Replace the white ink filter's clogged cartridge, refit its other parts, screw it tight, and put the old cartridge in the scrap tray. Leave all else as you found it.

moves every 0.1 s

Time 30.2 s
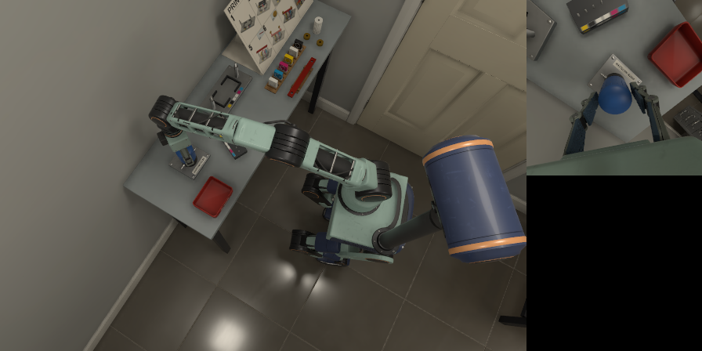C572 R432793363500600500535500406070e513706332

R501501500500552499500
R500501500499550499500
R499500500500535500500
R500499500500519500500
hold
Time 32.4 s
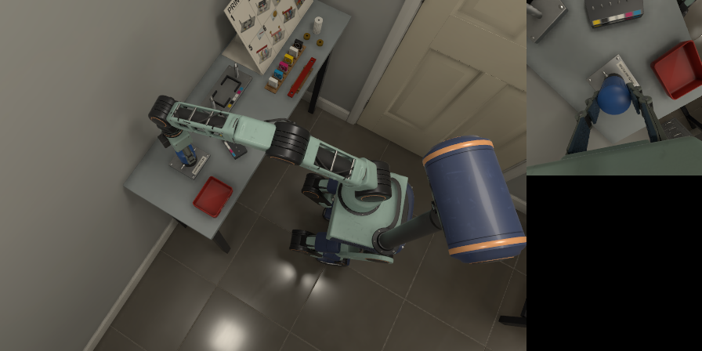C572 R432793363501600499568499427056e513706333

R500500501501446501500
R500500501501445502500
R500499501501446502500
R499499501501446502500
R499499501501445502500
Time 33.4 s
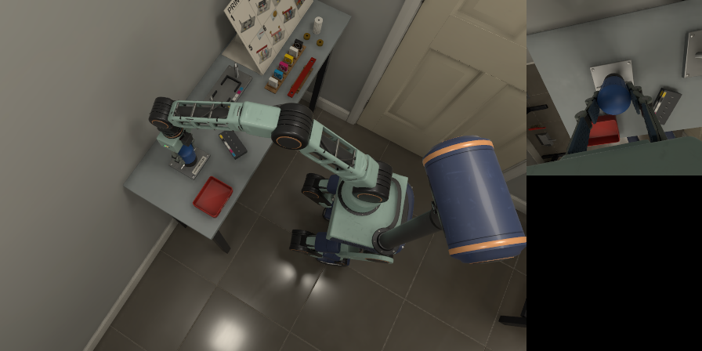C572 R433793363501600501533499594056e516704344

R498499501499446502500
R498499501499447502500
R498499500499446501500
R498499500499446501500e504501516
R498499500499445501500
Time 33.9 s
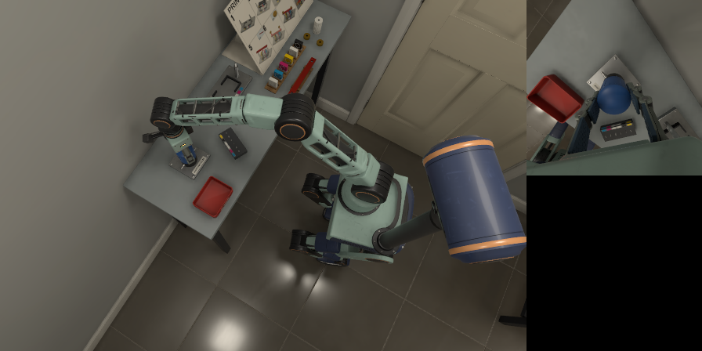C572 R433793363501600501438499578056e518705350

R498499500499446501500
R498499500499446501500
R499499499499445501500
R499499499499446501500
R499499499499446500500
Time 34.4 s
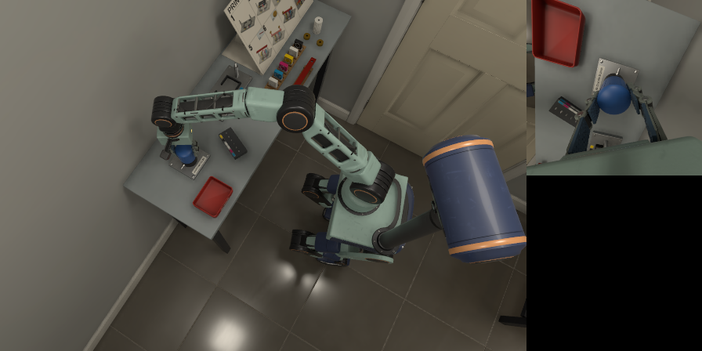C572 R432793363500600500401500488056e519706357

R499498499500446500500
R499498499500446501500
R500498499500446501500
R500498499500446501500
R500498499500448501500
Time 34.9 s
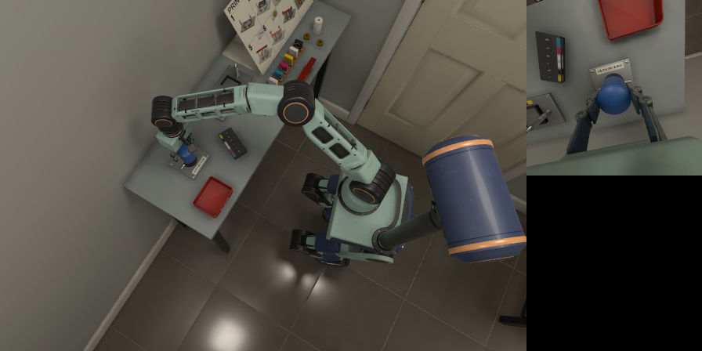C572 R432793363500600500458500409056e519709362

R500498500500465501500
R500498500500482501514
hold
hold
R500501500499500500500
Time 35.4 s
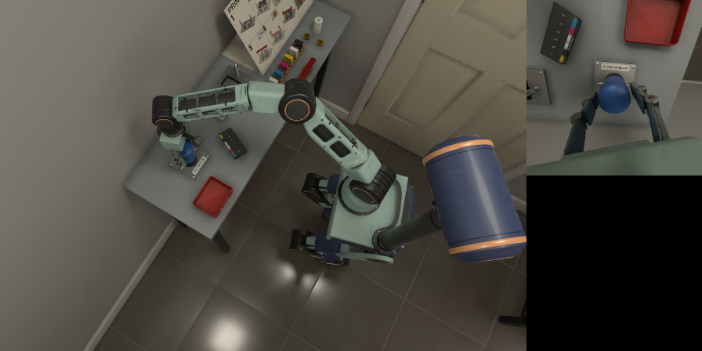C572 R432792363500600500481500402070e520709364

R500501500
hold
hold
hold
R500500500500515499500
R500500500500532499500
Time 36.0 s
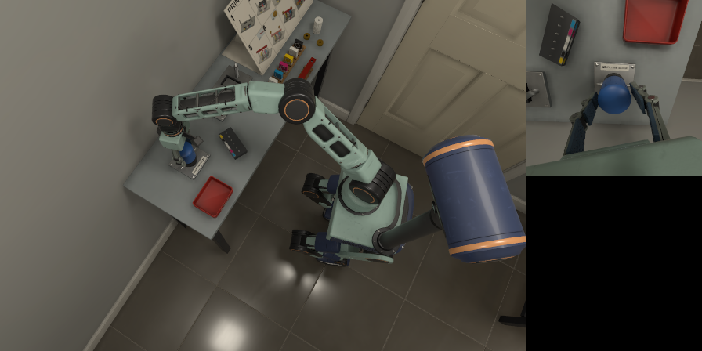C572 R432792363500600500473500404070e519709364

R500500499500544500500
R501500500500550500500
R500500500500553500500
R500500500500554499500
R500500500499554499500
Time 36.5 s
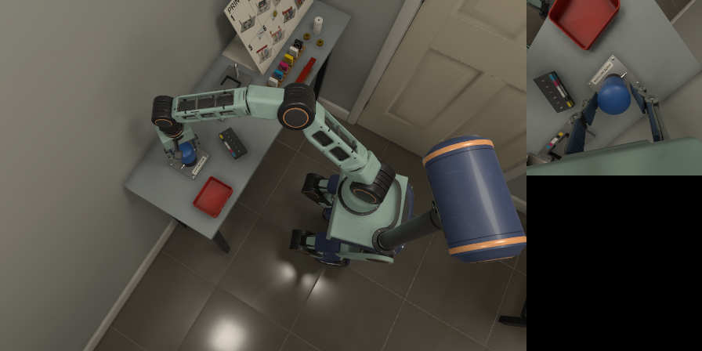C572 R432792363500600500407500462070e519707358

R500499500499554500500
R500500500500553500500
R500500499500553499500
R500500500500554499500
R500500501500554500500
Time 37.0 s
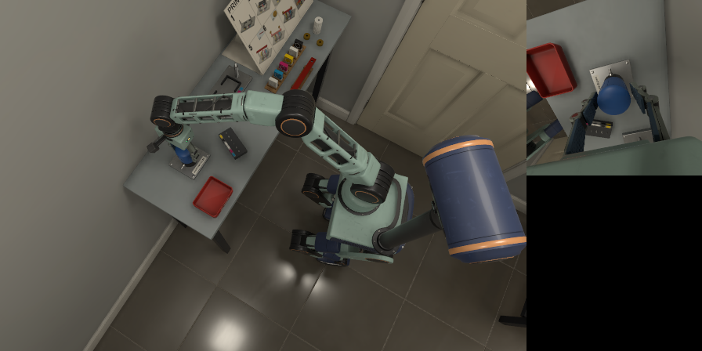C572 R432792363500600500419500558070e518705352

R500500500499554500500
R500500500499554499500
R500500500500553499500
R500501500500553499500
R500501500500553500500
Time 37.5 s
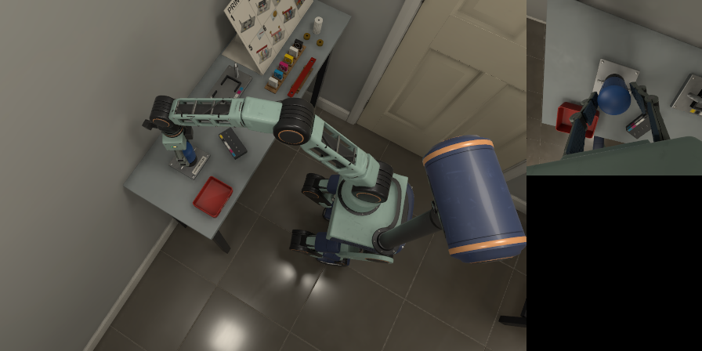C572 R432792363500600500506500600070e517704346

R499500500500554500500
R500500500499553500500
R500500500499554499500
R500500500500553499500e498501494
R500500500500554499500
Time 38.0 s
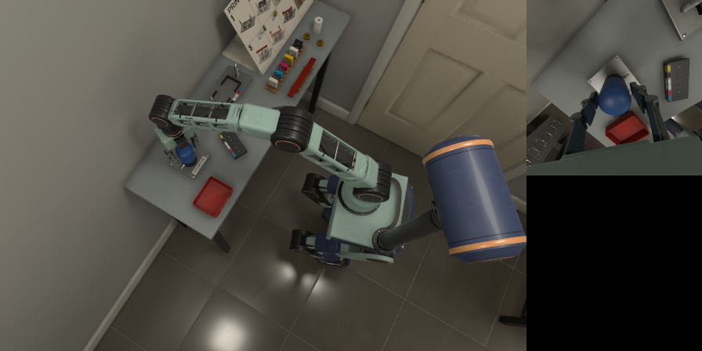C572 R432792363500600500587500548070e515704341

R501500500500554500500
R500500500500553500500
R499500500499553500500
R499501500499553500500
R500501500500553499500
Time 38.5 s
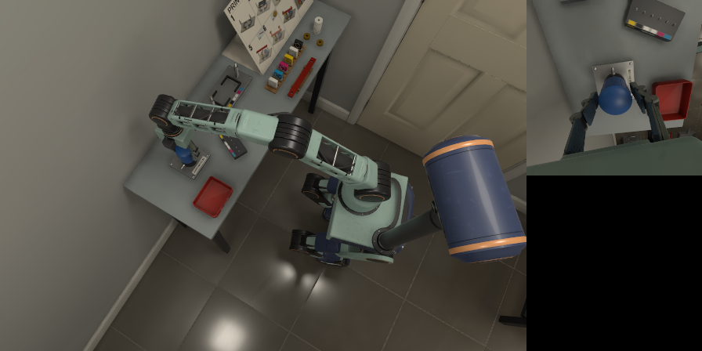C572 R432792363500600500588500452070e514704336

R500500499500554499500
R500500500500554499500
R501500501500553500500
R500500500500554500500
R500500500499551499500
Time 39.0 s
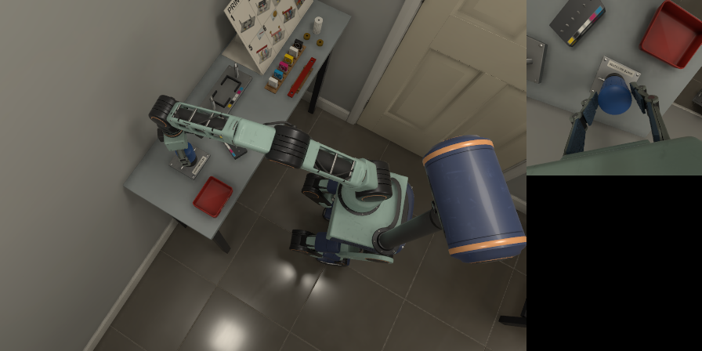C572 R432792363500600500506500400070e513706331

R500500500499535499500
R500501501500517500500
hold
R500500500500501500500
hold
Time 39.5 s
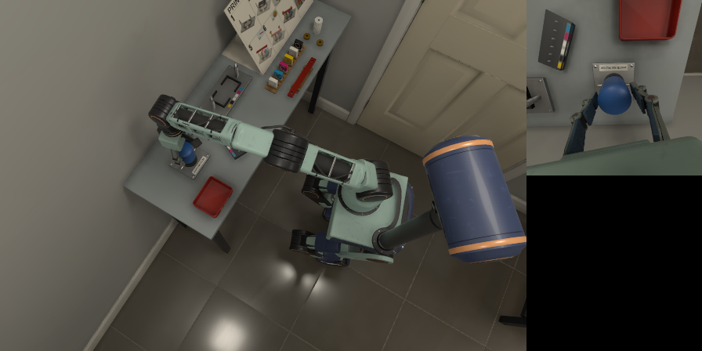C572 R432792363500600500471499404070e512707329

R500500500500500500478
hold
hold
hold
hold
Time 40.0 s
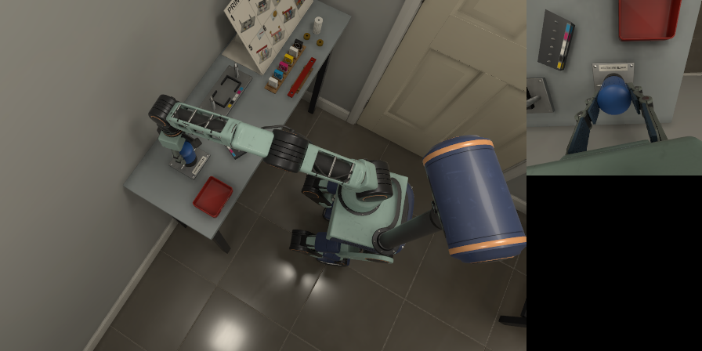C572 R432792363500600499471499404057e512707329

hold
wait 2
R500500500501488500500
R500499500501475500500
R500499500501461500500
R500499500501452501500
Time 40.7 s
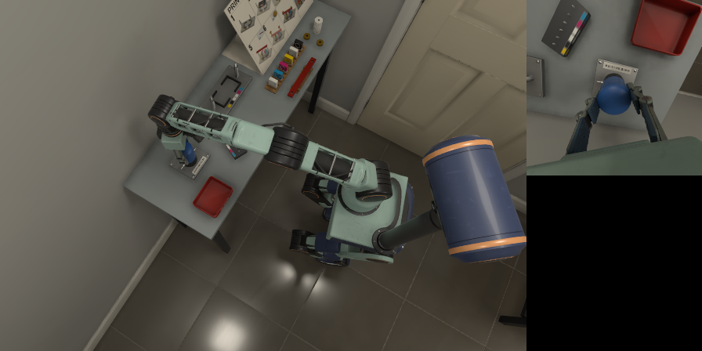C572 R432792363500600499506499400056e512706331

R500499501501448501500
R500499501501446501500
R500499501501446502500
R500498501501445502500
R500498501501446502500
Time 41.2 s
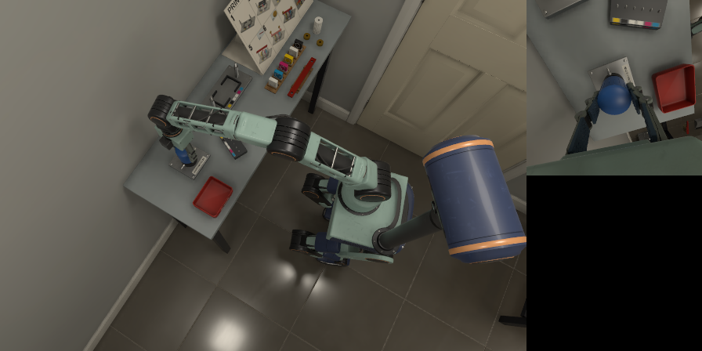C572 R432792363501600499587499451056e514705336

R500498501501446502500
R500498501501446502500
R499498501501446502500
R499498501500445503500
R499497501500447503500
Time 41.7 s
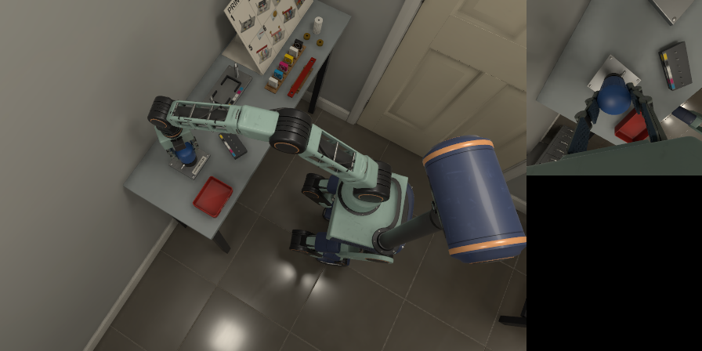C572 R432792363502600500588498548056e515705341

R499497501500446502500
R498497501499446502500
R498497501499447502500
R498497501499446502500
R498497501499446502500
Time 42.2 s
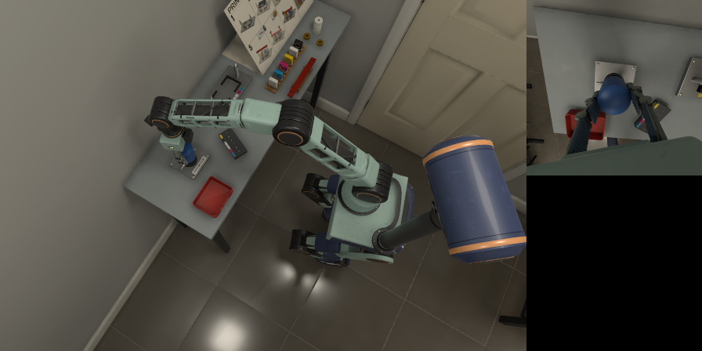C572 R433792363501600501505499600056e517704347

R498497500499446502500
R498496500499446502500
R498496500499446501500
R498496500499446501500
R498496499499445501500
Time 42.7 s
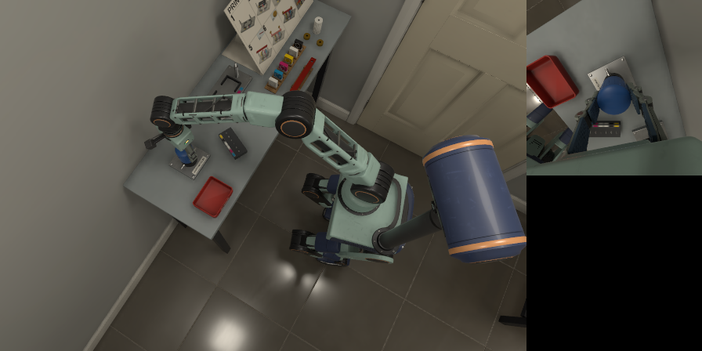C572 R432792363500600501418500557056e518705352

R498496499499446501500
R499496499500445501500
R499496499500445501500
R499495499500446501500
R499495499500446501500
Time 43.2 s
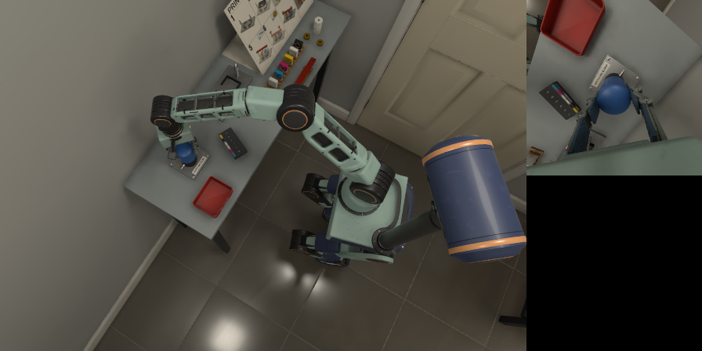C572 R432792363500600500408501461056e519707358

R500495499500445501500
R500495499500445501500
R500495499500448501500
R500495500499460501500
R501497500499476501500
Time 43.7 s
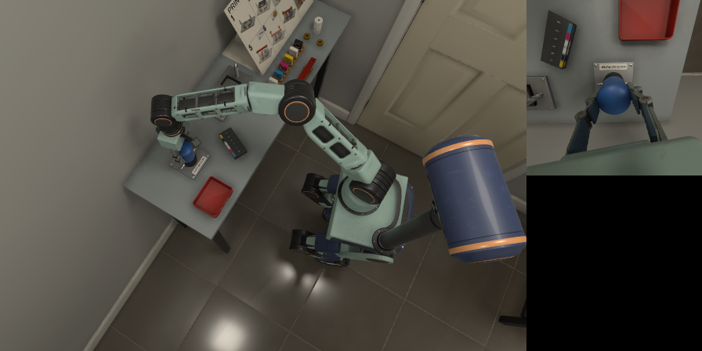C572 R432790363499600500477500403056e520709363

R501502500500489500500
hold
R500500499500499499500
hold
hold
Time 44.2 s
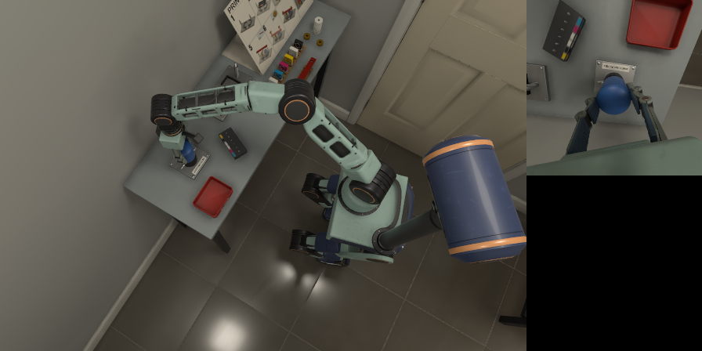C572 R432791363500600500487500401056e520709364

R501490500500509500500
R501479500500519500500
R500468500500528500500
R500463500500535500500
R499464494500542500500
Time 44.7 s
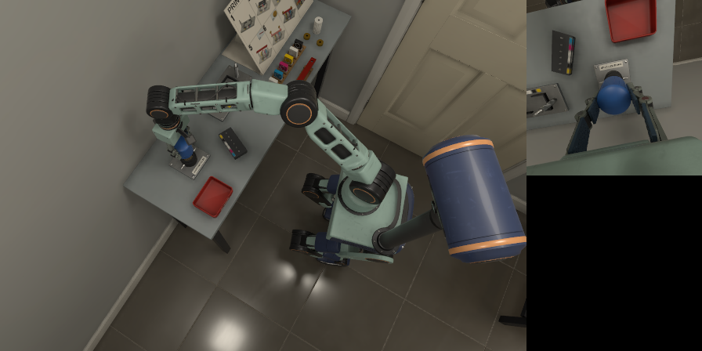C572 R432778363499600500449499414056e521706360

R498471488500546499500
R495484481500549499500
R493493476500550499500
R492498473499551499500
R491500472499551500500
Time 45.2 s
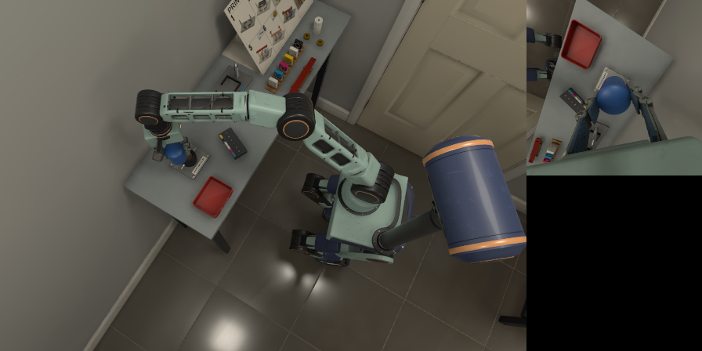C572 R429770352500600500401500487056e517705350

R492503472500551500500e493503484
R493505473500550500500
R493511475499551500500
R493517477499552500500
R494529482499549500500
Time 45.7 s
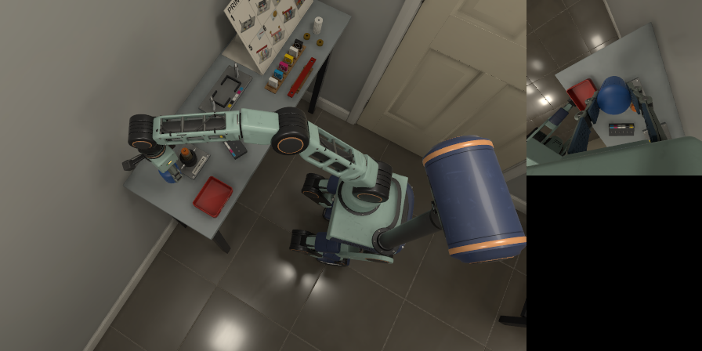C572 R425774338500600500432499574056e514706341

R496539486499546500500
R498544493499538500500
R499543498500530500500
R500536500500522500500
R500529500500517500500
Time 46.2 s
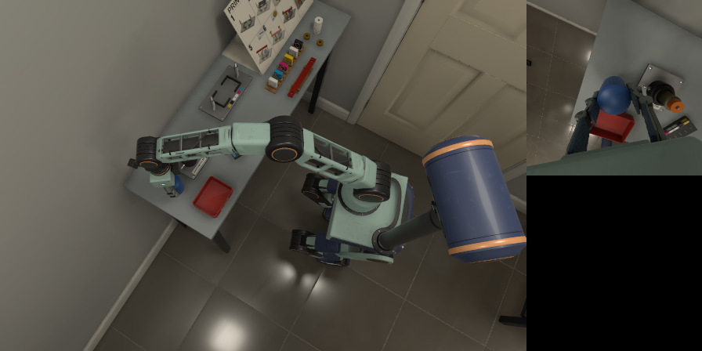C572 R424796335500600500491500600056e511709337

R500521500499513500500
R500514500500508500500
R500506500500504500500
R500502500
hold
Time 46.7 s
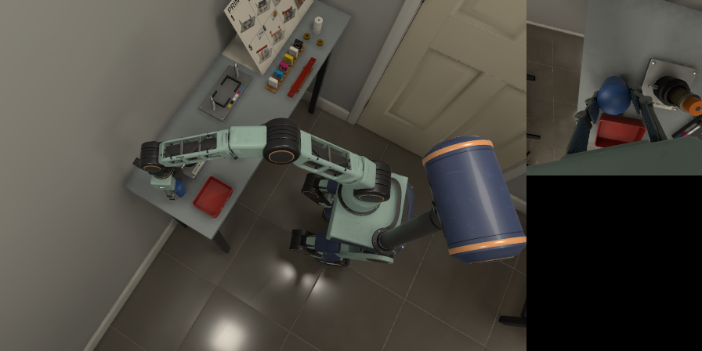C572 R424803335500600500505500600056e509711337

hold
hold
R500501500
R500503500
R500504500
R500503500
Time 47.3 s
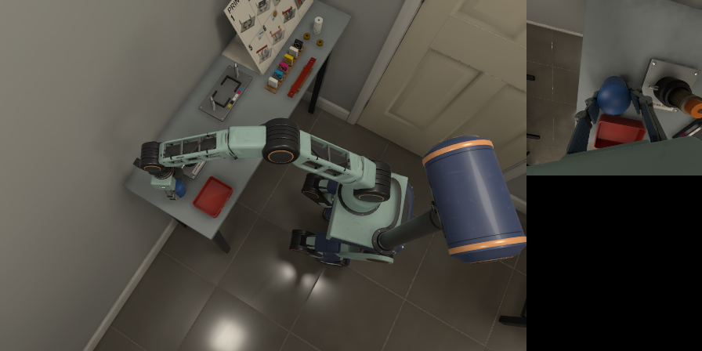C572 R424804335500600500505500600056e509711337

R500503500
R500503500
R500500500
hold
hold
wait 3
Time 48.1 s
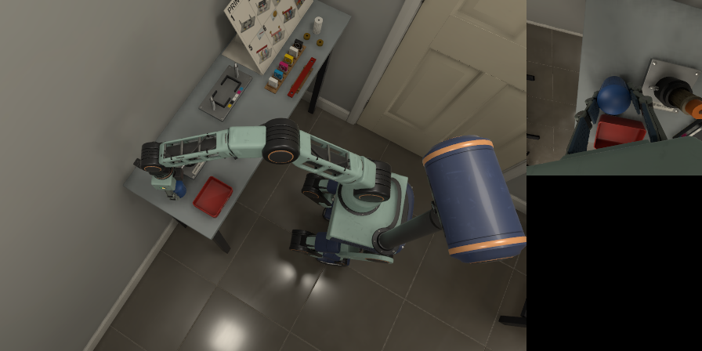C572 R424804335500600500505500600056e509711337

R500500500500500500521
hold
hold
hold
hold
hold
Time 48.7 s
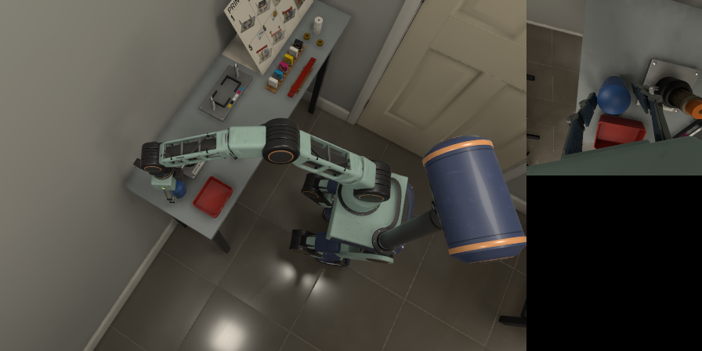C572 R424805335500600500505500600077e509711337

R500490500500501504500
R500478500501502508500
R501465500501503511500
R500458501501503514500
R503460506502504517500
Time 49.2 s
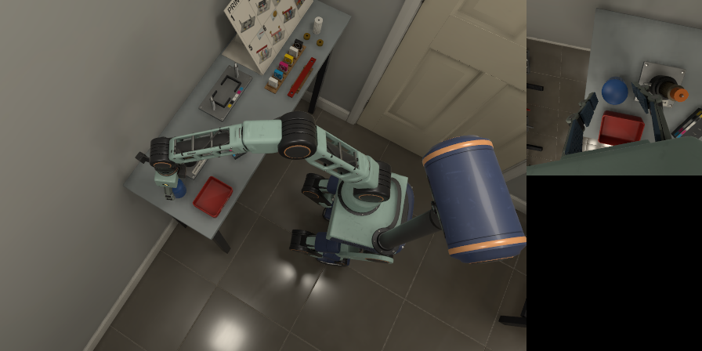C572 R424791335484599501508500600077e520699336

R507467512502504518466
R511477519502504517500
R513485524502505517500
R515493527503505518500
R517497529503504517500
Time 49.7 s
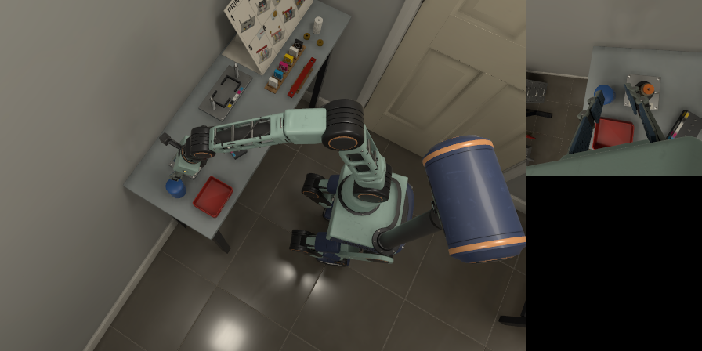C572 R430780345452588508517500599043e544683335

R518499530503504516500
R516499528503504515500
R513499523503503513500
R511499519503502510500
R508499514502502507500
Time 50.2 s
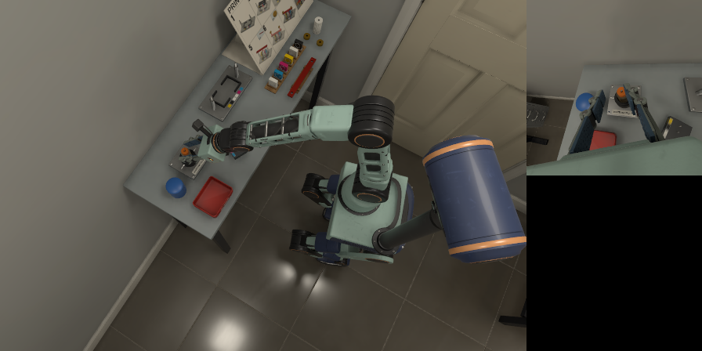C572 R438779359432572515522500598043e556679334

R505499508501501505500
R503500505
R501500503500501501500
hold
hold
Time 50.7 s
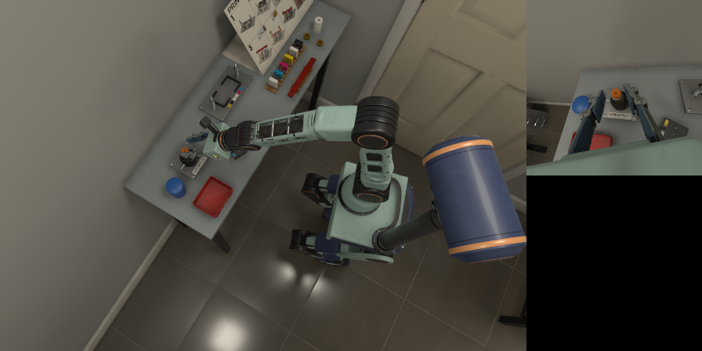C572 R439779361428568517523500597043e558678333

hold
hold
R496507501501500499500
R492513503
R489517502
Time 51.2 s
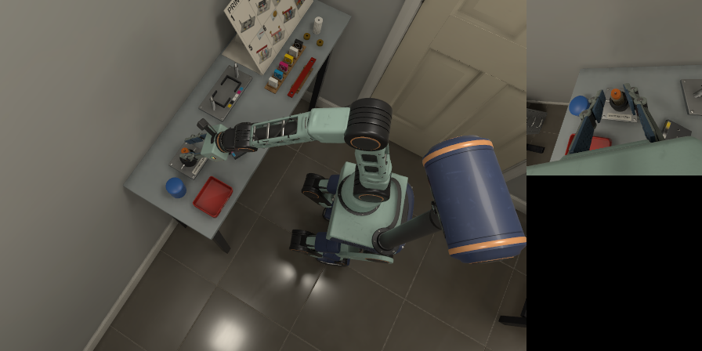C572 R437783362429569518524499597043e554679333

R490516504
R491513502
R493509501
R497505500
R499503501
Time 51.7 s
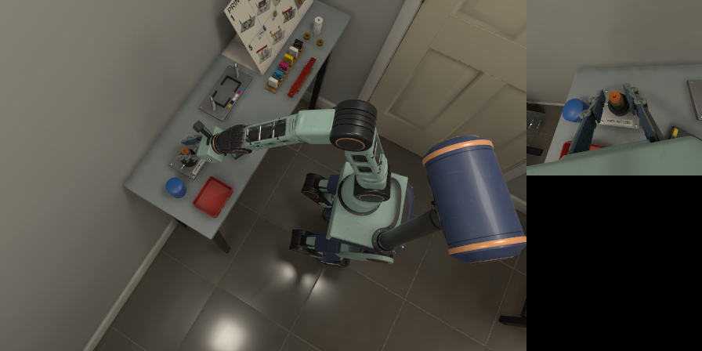C572 R433788363429568518524499597044e547682333

hold
hold
hold
R499500499500499500471
hold
R500500500
